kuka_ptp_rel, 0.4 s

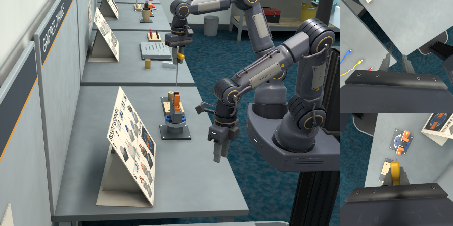R joints -5 21 7 81 -22 84 -101, 479 -218 318, -1 0 -100, 89 45 -1, 17. L joints 7 14 -14 100 -17 60 -55, 410 381 205, 0 -1 -100, -68 -74 1, 32. Torso joints 579. Base. Camera 734 1535 921, -12 -89 -43, -99 11 5

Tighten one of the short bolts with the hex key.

R: PTP_REL {A1 -5.29, A2 5.56, A3 8.64, A4 -3.94, A5 -3.00, A6 3.16, A7 -22.97}
R: GRIP(0.0)
